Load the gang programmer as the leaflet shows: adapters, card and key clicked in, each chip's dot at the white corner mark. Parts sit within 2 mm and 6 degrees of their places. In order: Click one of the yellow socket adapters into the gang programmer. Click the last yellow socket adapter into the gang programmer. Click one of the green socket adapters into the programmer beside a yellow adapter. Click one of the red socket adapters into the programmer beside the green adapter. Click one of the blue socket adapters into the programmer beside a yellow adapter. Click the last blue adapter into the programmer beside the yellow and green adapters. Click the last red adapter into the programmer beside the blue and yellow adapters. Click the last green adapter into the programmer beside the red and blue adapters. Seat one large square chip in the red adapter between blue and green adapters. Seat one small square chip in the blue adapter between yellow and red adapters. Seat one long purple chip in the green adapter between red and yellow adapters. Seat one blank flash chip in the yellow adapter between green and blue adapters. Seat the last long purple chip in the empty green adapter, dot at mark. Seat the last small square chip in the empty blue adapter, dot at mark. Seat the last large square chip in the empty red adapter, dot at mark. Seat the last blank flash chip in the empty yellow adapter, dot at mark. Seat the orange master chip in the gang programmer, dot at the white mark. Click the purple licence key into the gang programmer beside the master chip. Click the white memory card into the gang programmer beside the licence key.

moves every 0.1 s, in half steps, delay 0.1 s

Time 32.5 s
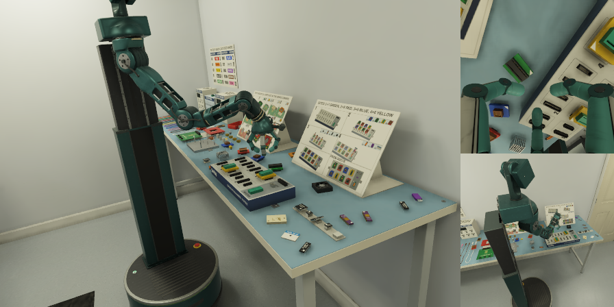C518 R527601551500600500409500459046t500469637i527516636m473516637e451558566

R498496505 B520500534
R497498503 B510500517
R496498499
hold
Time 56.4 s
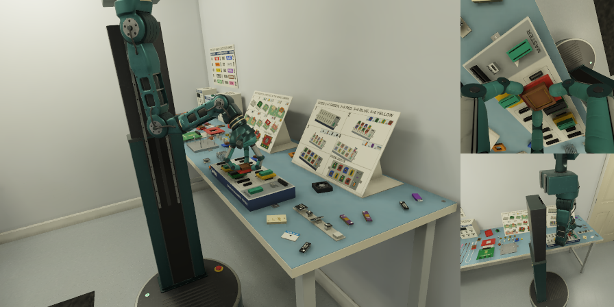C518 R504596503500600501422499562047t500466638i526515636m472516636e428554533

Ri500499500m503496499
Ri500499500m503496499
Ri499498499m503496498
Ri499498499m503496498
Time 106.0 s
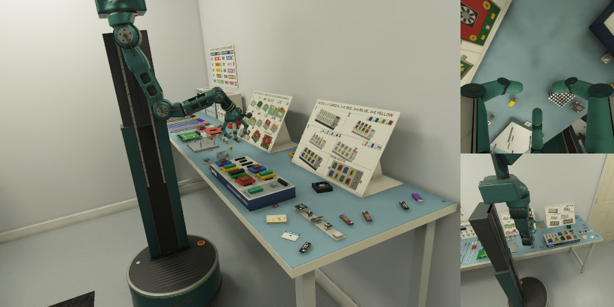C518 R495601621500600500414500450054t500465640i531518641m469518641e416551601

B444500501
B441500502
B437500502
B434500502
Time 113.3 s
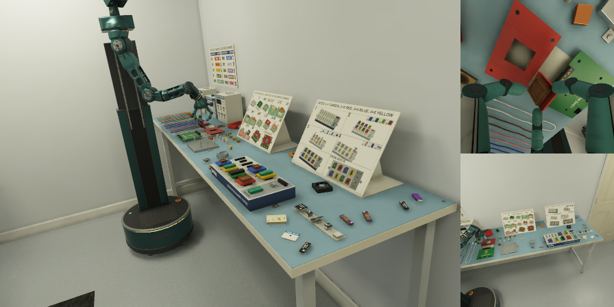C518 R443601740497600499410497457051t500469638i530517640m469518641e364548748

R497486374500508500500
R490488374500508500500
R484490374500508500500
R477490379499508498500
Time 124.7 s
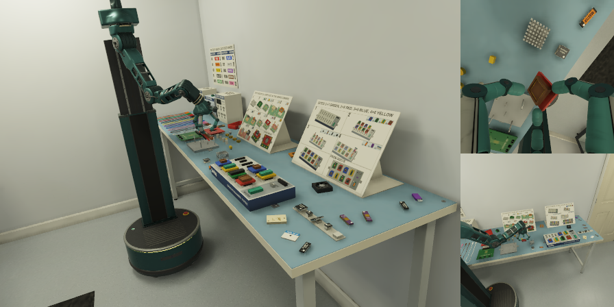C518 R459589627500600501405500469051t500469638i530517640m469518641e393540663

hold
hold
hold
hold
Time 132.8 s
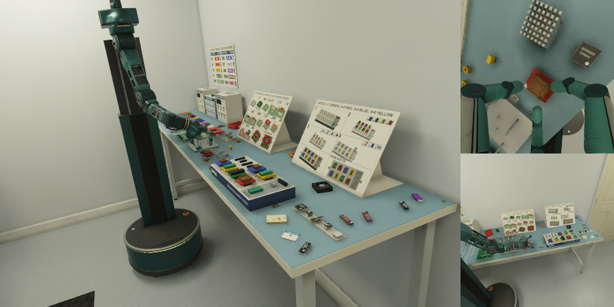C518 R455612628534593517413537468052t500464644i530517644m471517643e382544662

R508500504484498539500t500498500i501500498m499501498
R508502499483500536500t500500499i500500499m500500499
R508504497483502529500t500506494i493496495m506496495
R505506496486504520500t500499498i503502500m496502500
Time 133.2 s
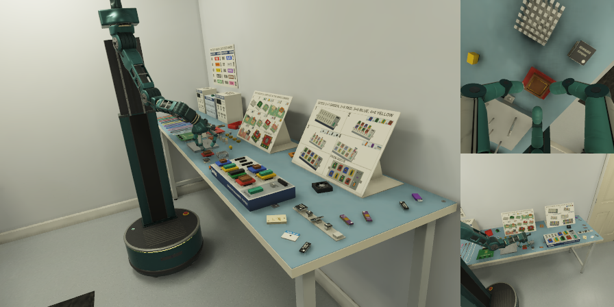C518 R456612628507600506407509465048t500466642i528516641m473516641e388542663

R503510497491502510500
R502512499495500504500
R500514500
hold
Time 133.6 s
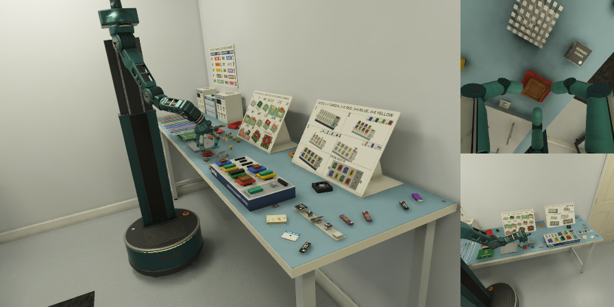C518 R456614627500600500406500466052t500465641i529517641m470517640e392541663

hold
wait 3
R498510501
R498520501
R501522502
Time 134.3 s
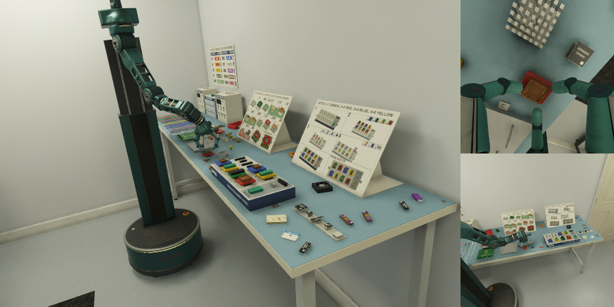C518 R456616627500600500406500466053t500465641i530517641m469518640e392541663

R501520502500502500500
R498512501
hold
R498510501t500505496i496498496m505497496
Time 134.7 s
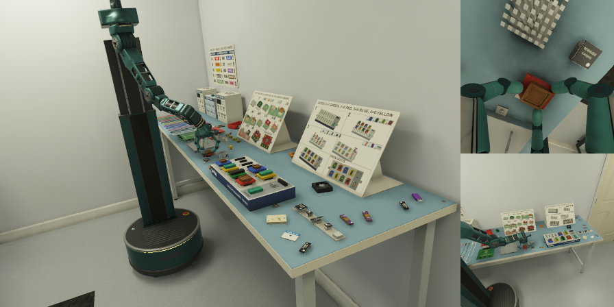C518 R456619627500600500406500467053t500466640i530517640m469518640e393540663

hold
hold
Ri497498499m499501500
Rt500499502i499500500m501500500
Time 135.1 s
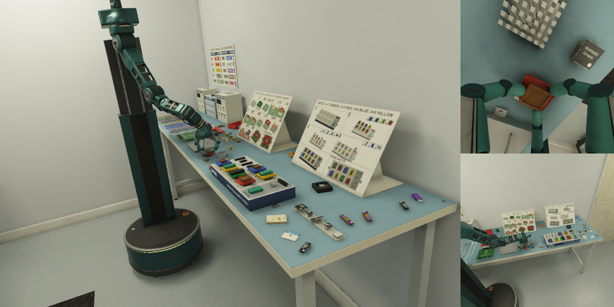C518 R456620627500600500406500467045t500470636i527515636m473516637e393540663

Ri497498499m503498499
Ri496498498m504497498
Rt500501500i494497498m507496498
Rt500502498
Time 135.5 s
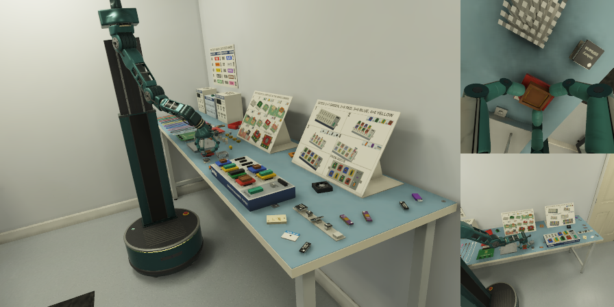C518 R456620627500600500406500467044t500469637i526515636m473515636e393540662

hold
hold
R500492500
R500480500
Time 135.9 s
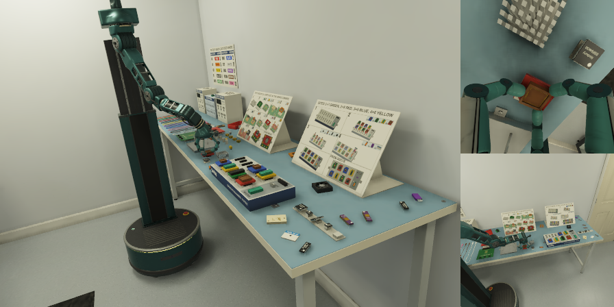C518 R456620627500600500406500467043t500470636i526515636m474515637e393540662

R502458499
R505436502t500501500
R519422517500498500500
R532420531
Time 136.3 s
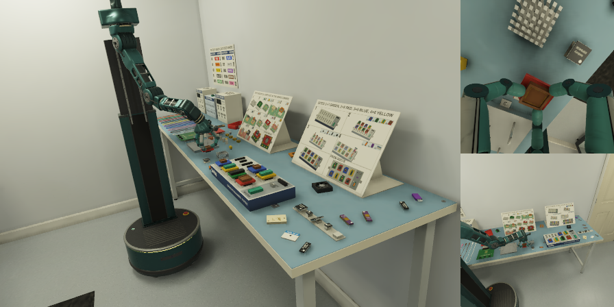C518 R457611628500600500406500467043t500470636i526515637m474515637e391542664

R540438543502498499500
R544460546502496499500m506497497
R534478537
R521490523
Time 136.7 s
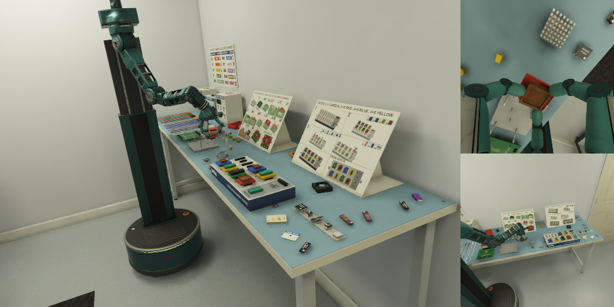C518 R465598636500600501406501465043t500470636i526515637m474515637e394541668

R510498511
hold
Rm506497497
Rm506497497
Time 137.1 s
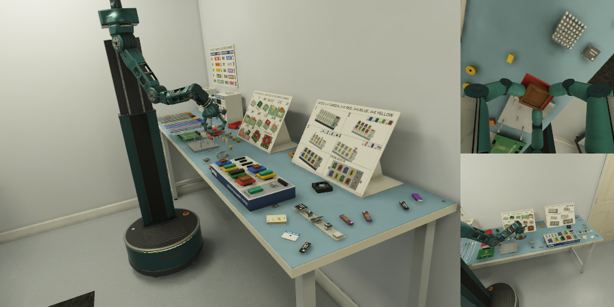C518 R468596639500600501407500464043t500470636i526515637m474515637e396541669

Ri494497497m506497497
Rm506497497
hold
B505500500
Rm507497497 B513500500
R501500497m507497497 B524500500
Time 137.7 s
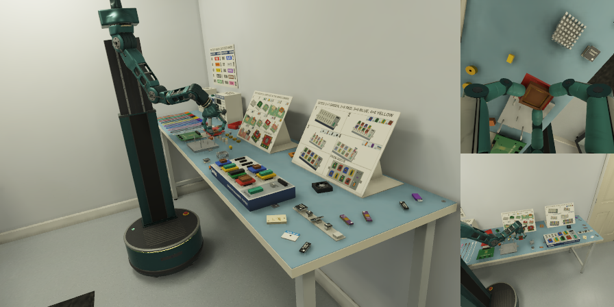C518 R468596639500600501407501464043t500470636i526515637m474515637e396541668

Rm507497497 B533500500
Rm507497497 B542500500
Rm507497497 B549500500
Rm507497497 B555500500
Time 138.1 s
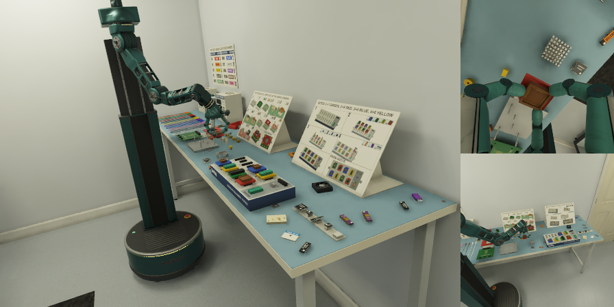C518 R473596626501600501407501464043t500470636i526515637m474515637e401541655

Rm507497497 B560500500
Rm507497497 B563500500
Rm507497497 B566500500
Rm507497497 B567500500
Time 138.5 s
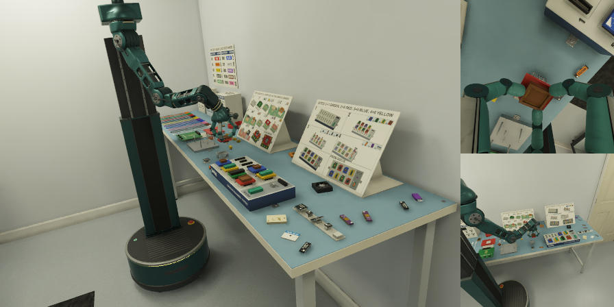C518 R483596602500600501407501464043t500470636i526515637m474515637e411541631

Rm507497497 B567500500
Rm507497497 B565500501
Rm507497497 B562500501
Rm507497497 B557500500
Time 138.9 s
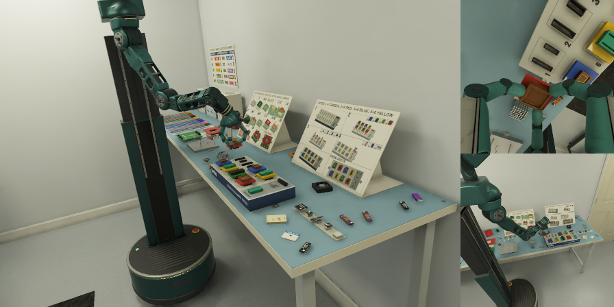C518 R495597574500600501407501464043t500470636i526515637m474515637e423541604

Rm507497497 B551500500
Rm507497497 B544500500
Rm507497497 B535500500
Rm507497497 B527500500
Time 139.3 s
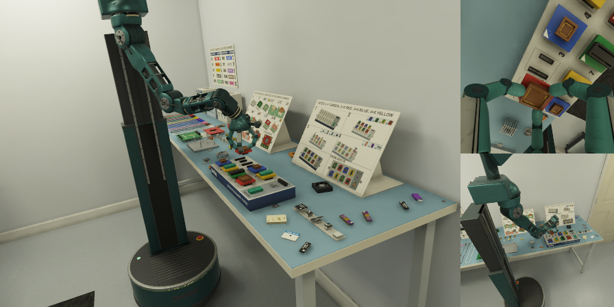C518 R504597553500600501407501464043t500470636i526515637m474515637e432541583

Rm507497497 B517500500
Rm507497497 B508500500
Rm507497497
Rm507497497
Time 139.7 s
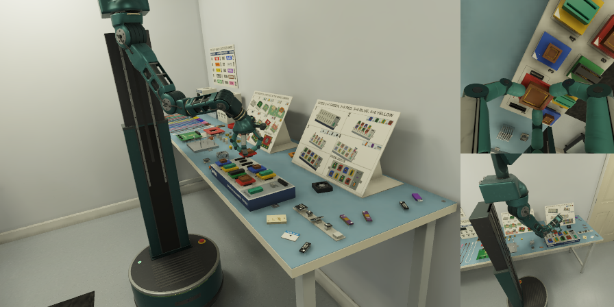C518 R507597545500600501407501464043t500470636i526515637m474515637e435541575

Rm507497497
Rm507497497
Rm507497497
Rm507497497
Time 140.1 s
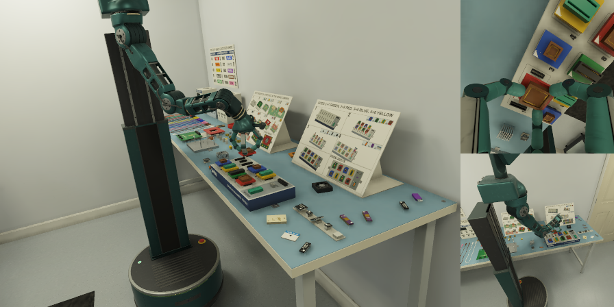C518 R507596546500600501407501464043t500470636i526515637m474515637e435541575

Rm507497497
Ri494496497m507497497
Rm507497497
Rm507497497
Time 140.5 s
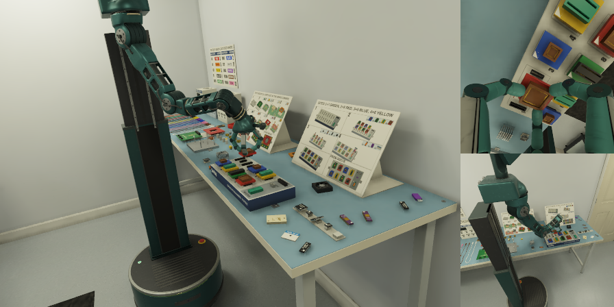C518 R507596546500600501407501464043t500470636i526515637m474515637e435541575

Rm507497497
Rm507497497
R501500502m507497497
R499502504m507497497
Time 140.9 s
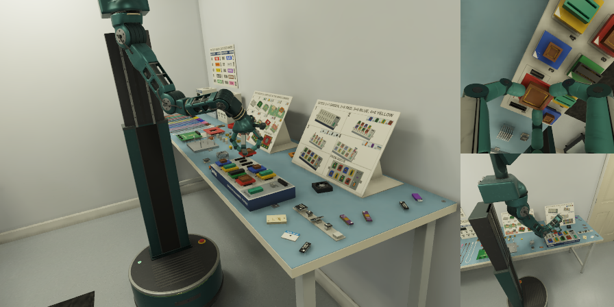C518 R507596546500600501407501464043t500470636i526515637m474515637e435541575

R501510508499498503500m507497497
R503518508m507497497
R502526506m507497497
R501532504m507497497
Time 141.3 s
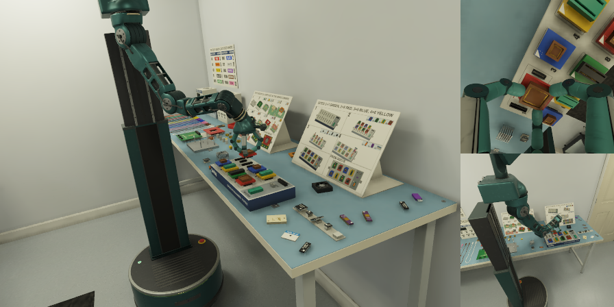C518 R507599547499600500407499463043t500470636i526515637m474515637e435541575

R499530503m507497497
R498522501498500501500m507497497
R498512501m507497497
R501504502m507497497
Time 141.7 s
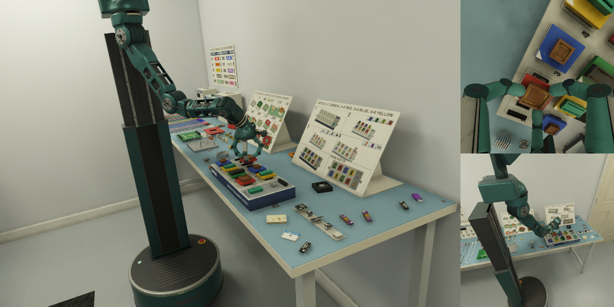C518 R507605547499600500407499463043t500470636i526515637m474515637e435541576

Rm507497497
Rm507497497
Rm507497497
Rm507497497
Rm507497497
Rm507497497
Rm507497497
R499502498503500501500m507497497
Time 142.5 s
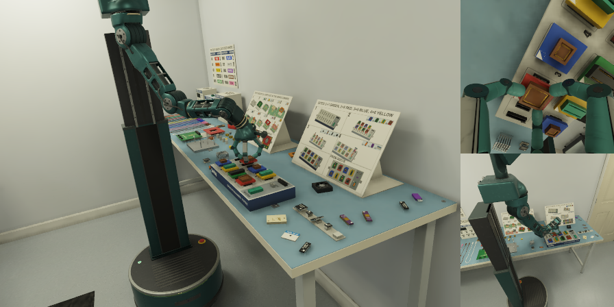C518 R507605548499600500407499463043t500470636i526515637m474515637e436541576

Rm507497497
R499502498m507497497
R499504498m507497497
R500504500m507497497
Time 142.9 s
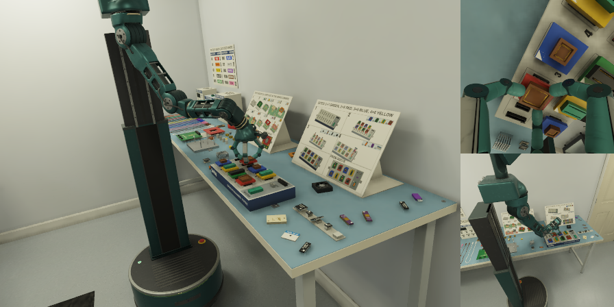C518 R507606547498600501407499463043t500470636i526515637m474515637e436540575

R500504500m507497497
R502504499m507497497
R502504499m506497497
R501506502
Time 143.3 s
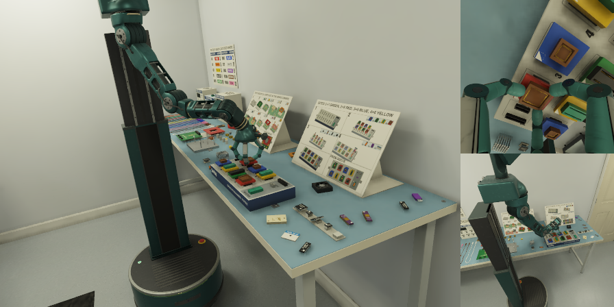C518 R507607547498600501407499463043t500470636i526515637m474515637e436540575

R498510501
R498512501
R497516499
R497520499
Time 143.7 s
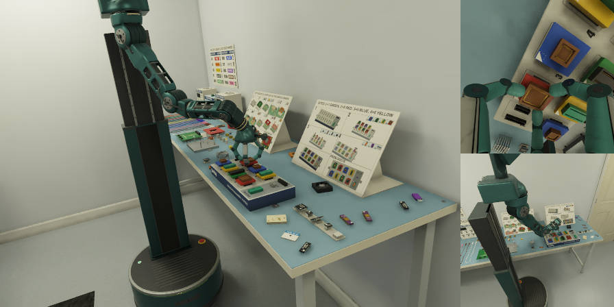C518 R507608547499600501407499463043t500470636i526515636m474515636e436540575

R499522498
R500526500
R501530502
R501530502i495497499m506497500
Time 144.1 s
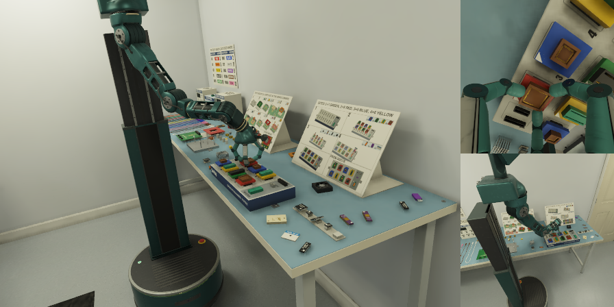C518 R507609547499600501407500463043t500470635i526515635m474515635e437539574

R498528501
R498530501
hold
hold
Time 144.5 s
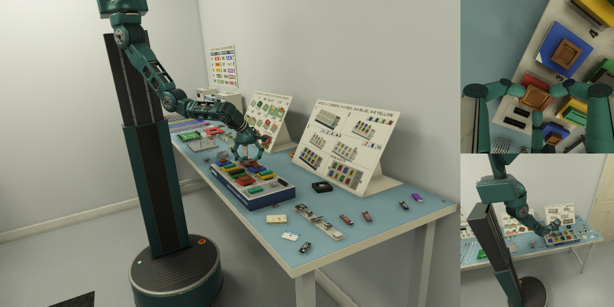C518 R507609547500600500407500463043t500470635i526515635m473515635e437539574

R498522501
R498512501
R498502501
R498494501t500501500i496498499m504497499
R498494501t500500499i499499499m501499499
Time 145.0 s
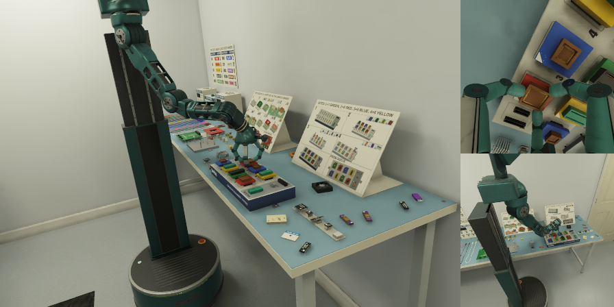C518 R507609547498600500407499463043t500470636i526515636m474515636e437540575

Rt500500499i500500499m500500499
Rt500499499i501501499m499501499
Rt500498501i502501501m498501501
Rt500498502i502501502m498501503
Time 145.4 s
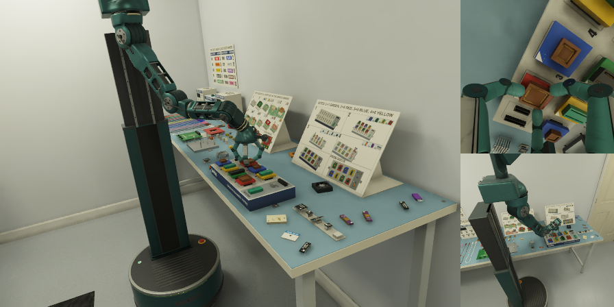C518 R507608547498600501407499463045t500469636i527516636m473516637e436540575

Rt500498503i502501504m497501504
Ri502501503m498501502
Rt500499501
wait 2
Ri502501501
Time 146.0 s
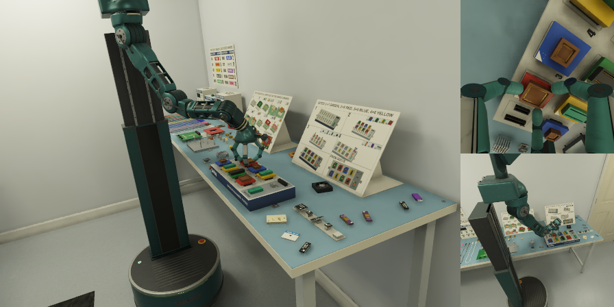C518 R507608547498600501407499463051t500466639i529517639m470517640e436540575

Rt500499501
hold
Rt500499501
R500500500
R500490500t500499501
R499480498498496501500t500501499i499499497m502499497
R500476487489486500500t500504498i495497498m505497498
R498478477477474500500t500511495i486492494m514492494
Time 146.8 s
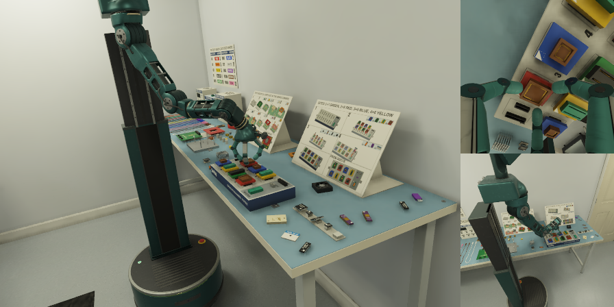C518 R507606547498600500407498462052t500466640i530517640m470517639e436540575

R499484466464460500500t500502498i499499499m501499499
R499490460456448501500t500506496i492495494m508495494
R503490459454444503500t500495502i505503501m494503501
R506486462454442503500t500497501
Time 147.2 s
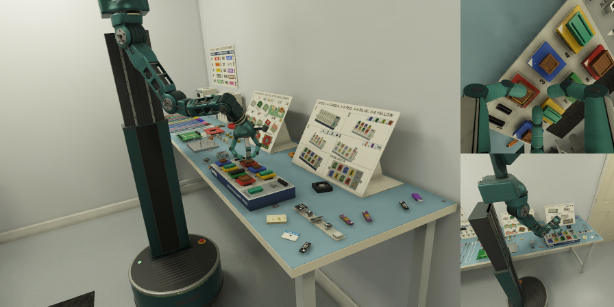C518 R507602540502597475422486439037t500472636i523513636m478513635e435541577

R512482468455440505500
R514482474456438507500
R516482480458438508500
R516482486459438510500
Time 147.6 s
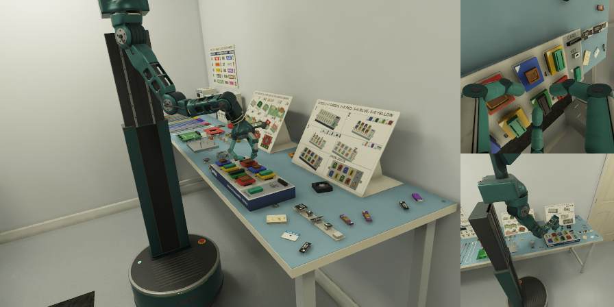C518 R509598531516584447456458420044t500469637i526515637m473515636e434543579

R519482493462438511500
R521482499462436513500
R519484506465436514500
R517488513465436516500
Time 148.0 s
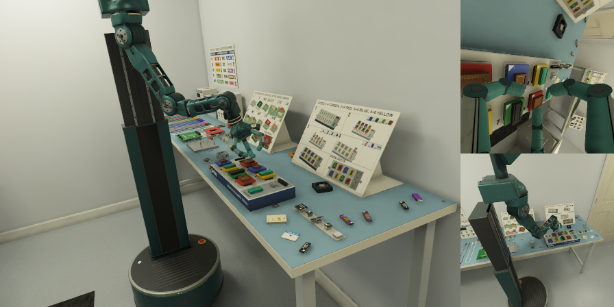C518 R514593529538568438500433426045t500469637i526515637m473515636e433544582

R515492520466434518500
R510494524469434519500
R505498528472434522500
R503502533472436524500
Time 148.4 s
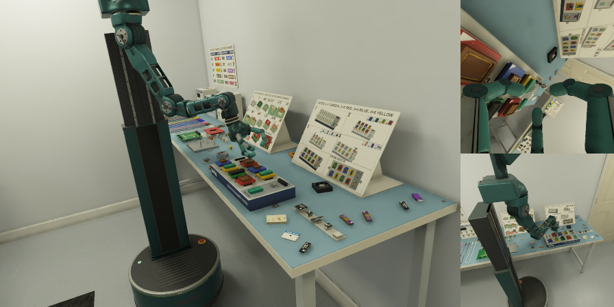C518 R518591533559560446541420455045t500469637i526515637m473515636e431545584

R497506535473436526500
R491510535474436530500
R483512536477436531500
R477516538478436533500
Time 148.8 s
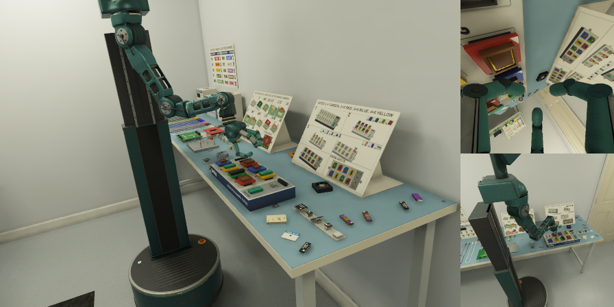C518 R517592541568565466569427499045t500469637i526515637m473515636e429546586

R470518536480438534500
R461518533482438538500
R453520529482438540500
R448518527485440541500
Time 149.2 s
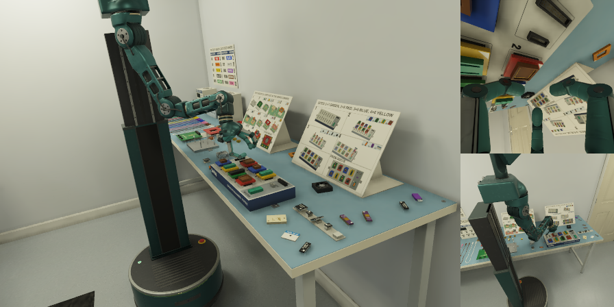C518 R510597550560579486575451544045t500469637i527515637m473515636e427548588

R440516523486442545500
R436512518489444546500
R432508513490446546500
R433504508490450546500
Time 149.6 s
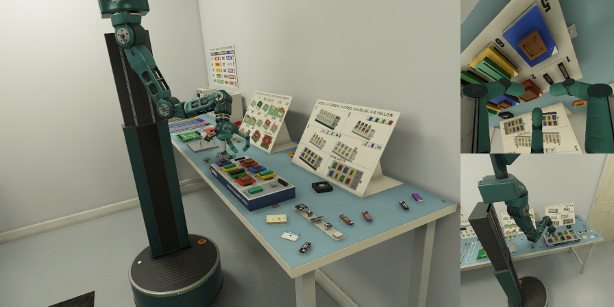C518 R497600555534594499558480579045t500469637i527515637m473515636e426549590

R443500505492460539500
R454498503496470531500
R471498502498482520500
R485498501500492511500
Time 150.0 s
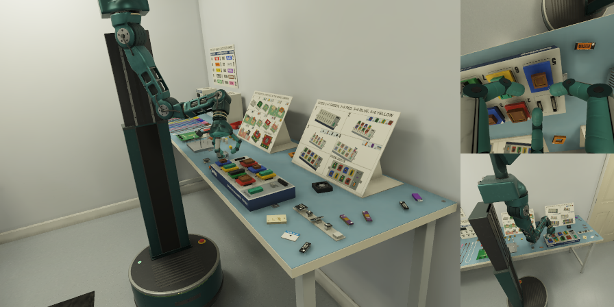C518 R483601557505600500534498594045t500469637i527515637m473515636e424549592

hold
hold
hold
B499500502
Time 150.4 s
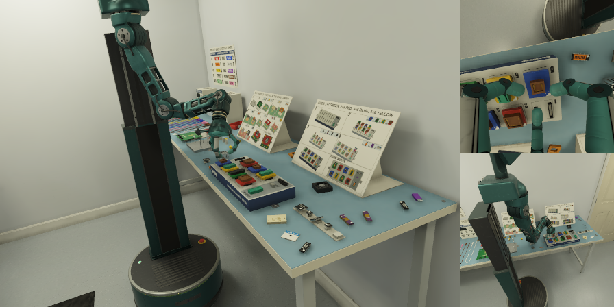C518 R481601557500600500531500595045t500469637i527515637m473515636e424549592

B495500510
B489500521
B483500533
B478499543
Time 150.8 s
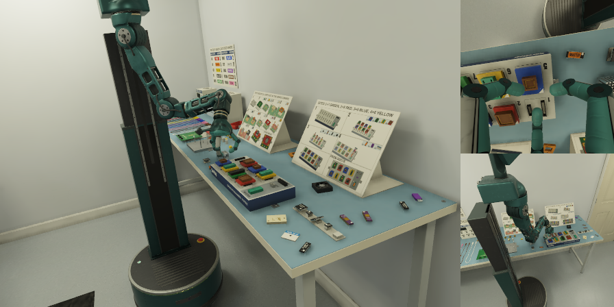C518 R483601563500600501527499596045t500469637i527515637m473515636e424549595

R498498507498498501500 B473499552
B469498559
B466498565
B463498570
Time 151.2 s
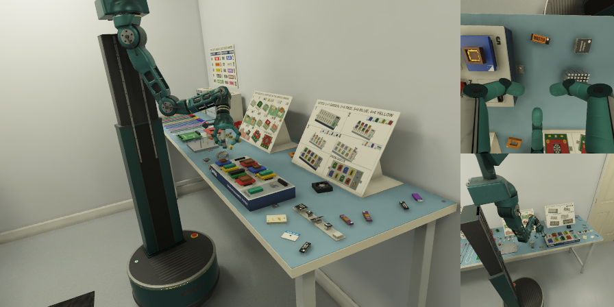C518 R485601592499600500510500600045t500469637i527515637m473515636e422549611

B461497574
B460497578
R499500503 B460497577
B460497575
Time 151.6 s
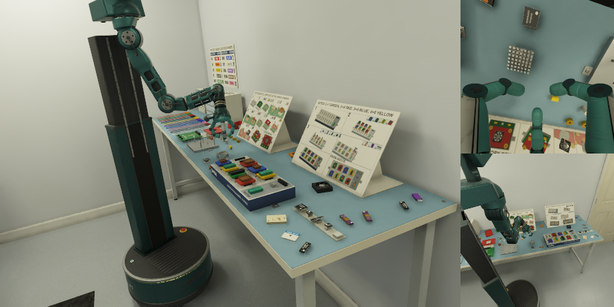C518 R480601630499600500487500599045t500469637i527515637m473515636e415549634

B461497573
R499498498502500499500 B464497569
B467498563
R501500496 B470498555
